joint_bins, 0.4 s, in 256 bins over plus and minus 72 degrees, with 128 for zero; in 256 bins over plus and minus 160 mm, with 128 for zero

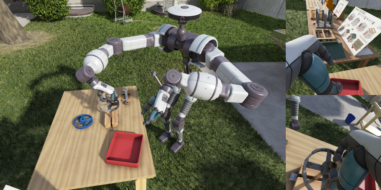R joints 112 16 -92 57 127 -92 -95, 786 11 1062, 1 -2 -100, -72 70 -1, 11, tips 25 35 133, 28 79 136, 9 54 81. L joints 91 69 -62 120 40 -79 122, 758 363 1167, 55 -34 -77, -52 -86 1, 34, tips 21 -20 153, 22 -95 154, 8 -54 93. Torso joints 492. Base. Camera 1174 859 1786, -51 -63 -59, -78 62 1

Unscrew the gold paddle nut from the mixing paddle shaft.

135 147 117 162 116 182 203 29 128 130 128 127 127 129 128 128 134 128 128 128 128 128 128 128 73 128 128 128 128 128 128 128 128 128 127 128 128 128
